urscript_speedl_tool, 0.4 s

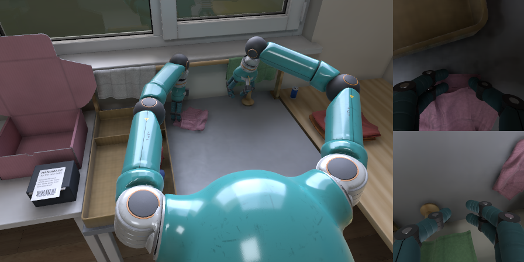R 164 602 927, -14 95 29, -99 -11 -12, 22, tips 0 -20 146, 12 19 147, -12 19 147. L -82 703 918, -7 100 -4, 14 5 99, 29, tips 0 24 145, 12 -23 147, -12 -23 146. Base. Camera 721, 0 65 76, 100 0 0

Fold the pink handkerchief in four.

speedl(in_tool([0.000, 0.000, 0.000, 0.00, 0.00, 0.00]), a=5) # right
rq_move(211) # right
set_thumb([0.000, 0.000, 0.000]) # right
set_index([0.000, 0.000, 0.000]) # right
set_middle([0.000, 0.000, 0.000]) # right
speedl(in_tool([-0.001, 0.003, 0.005, 0.00, 0.00, 0.00]), a=5) # left
rq_move(190) # left
set_thumb([0.000, 0.004, 0.002]) # left
set_index([0.000, 0.000, 0.000]) # left
set_middle([0.000, 0.000, 0.000]) # left
set_base([0.000, 0.000, 0.000])
